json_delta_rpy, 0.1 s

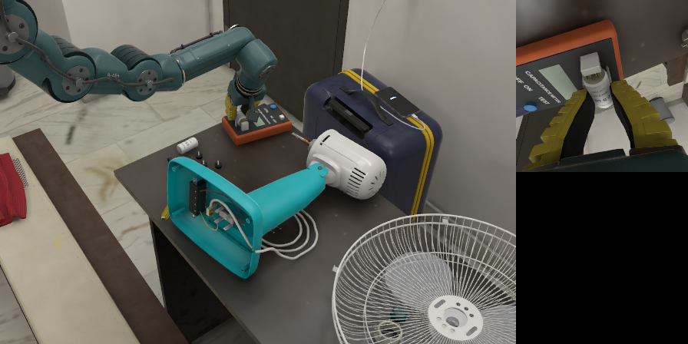R 530 132 809, 4 43 -90, -98 17 4, 19. Base. Camera -161 -921 1764, 43 60 -68, 81 -58 0

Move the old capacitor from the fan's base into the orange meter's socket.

{"arm": {"position": {"x": 0.3, "y": -0.2, "z": -1.3}, "grip": 0.08}}
